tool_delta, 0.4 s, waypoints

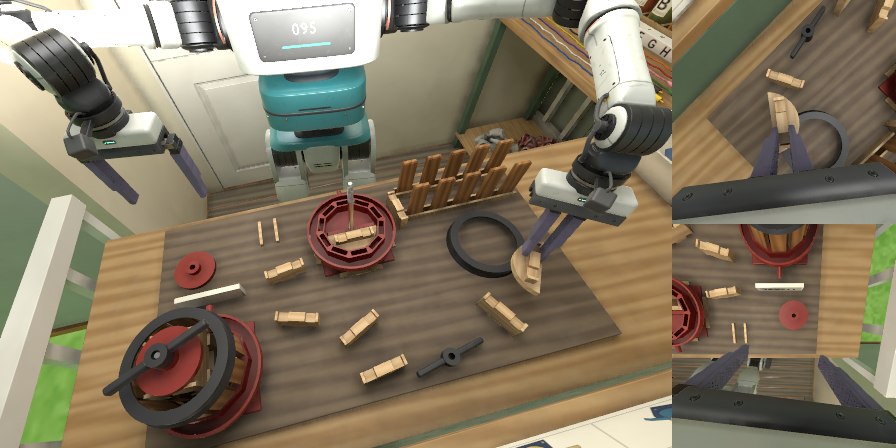R -358 445 369, 0 100 0, -100 0 -8, 128. L 363 543 272, -7 98 -19, -92 1 39, 17. Base. Camera 664, -4 84 54, 100 5 0

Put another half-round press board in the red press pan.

R500500500500500500500 L440619435492500535483 B500500500
